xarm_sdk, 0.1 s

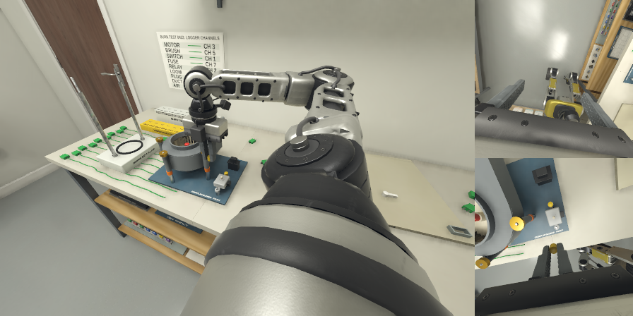R 317 -414 185, 0 0 -100, -100 0 0, 14. L 300 164 442, 0 0 -100, 0 -100 0, 110. Base. Head -66 38. Camera 76 -79 493, 32 -72 -62, -91 -41 0
right.set_servo_cartesian([317.1, -413.9, 185.2, 179.8, 0.1, -89.8])
right.set_gripper_position(107)
left.set_servo_cartesian([300.3, 164.4, 442.0, 179.9, 0.1, 0.0])
left.set_gripper_position(850)
base.move(0.0, 0.0, 0.0)
head.move(-66.0, 37.9)

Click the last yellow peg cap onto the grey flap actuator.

right.set_servo_cartesian([314.5, -412.2, 175.7, 179.9, 0.1, -89.8])
right.set_gripper_position(0)
left.set_servo_cartesian([299.5, 164.4, 442.3, 179.9, 0.0, 0.0])
base.move(-0.2, 0.0, 0.0)
